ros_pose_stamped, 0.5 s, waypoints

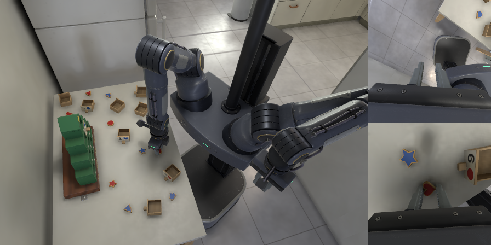R 298 -108 18, 0 0 -100, -90 -44 0, 28. L 236 323 294, 0 0 -100, 0 -100 0, 25. Base. Camera 661 361 1012, -45 -41 -80, -73 67 7
right_pose: {position: {x: 0.2979, y: -0.1083, z: 0.0182}, orientation: {x: 0.849, y: -0.529, z: 0.000, w: 0.002}}
right_gripper: {position: 0.0278}
left_pose: {position: {x: 0.2356, y: 0.3235, z: 0.2944}, orientation: {x: 1.000, y: 0.002, z: 0.002, w: 0.000}}
left_gripper: {position: 0.0248}
base: {forward: 0.0000, left: 0.0000, turn_left: 0.000}

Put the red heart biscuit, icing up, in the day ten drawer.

right_pose: {position: {x: 0.2982, y: -0.1076, z: 0.0470}, orientation: {x: 0.852, y: -0.523, z: 0.000, w: 0.002}}
right_gripper: {position: 0.0257}
left_pose: {position: {x: 0.2355, y: 0.3235, z: 0.2944}, orientation: {x: 1.000, y: 0.002, z: 0.002, w: 0.001}}
base: {forward: 0.0001, left: -0.0001, turn_left: 0.001}
